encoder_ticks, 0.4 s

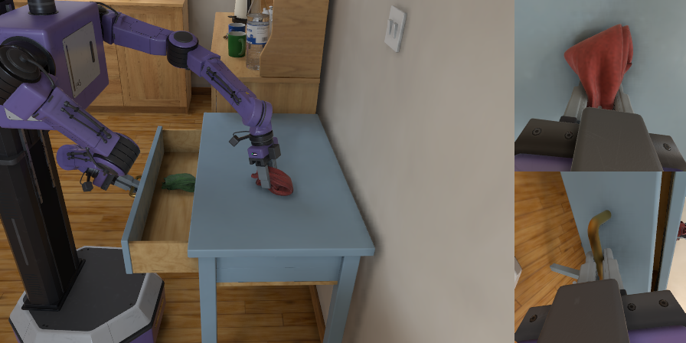R joints 43 -12 40 96 -125 -147 103, 203 58 653, 85 7 -52, 52 5 86, 12. L joints 80 -2 72 44 -71 -67 38, 636 -32 755, 22 -13 -97, -50 -87 0, 33. Torso joints 706. Base. Camera 599 -1100 1440, 0 85 -52, 100 2 4
2539,1915,2506,3135,621,376,3221,12,2961,2023,2870,2553,1236,1289,2478,33,706,0,0,2048

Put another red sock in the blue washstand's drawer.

2535,1917,2507,3140,621,374,3226,0,3035,2075,2862,2676,1257,1258,2553,21,705,0,0,2048
